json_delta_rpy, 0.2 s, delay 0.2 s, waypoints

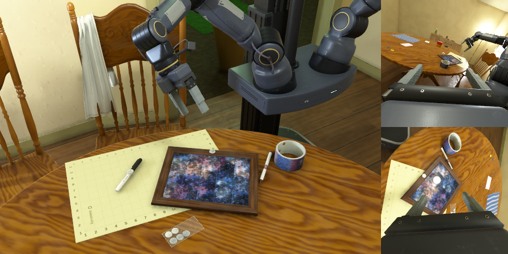R 283 -621 197, 48 28 -83, 83 15 53, 90. L 425 45 209, 12 -99 -7, -96 -14 26, 110. Camera 1018 -1019 779, -70 37 -61, 48 88 -2

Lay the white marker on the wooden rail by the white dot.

{"right": {"position": {"x": -21.9, "y": -67.7, "z": -51.0}, "rotation": {"roll": -16.5, "pitch": 5.8, "yaw": 5.0}, "grip": 0.44}, "left": {"position": {"x": 0.1, "y": 0.4, "z": 0.2}, "rotation": {"roll": -0.1, "pitch": -0.1, "yaw": 0.0}}}
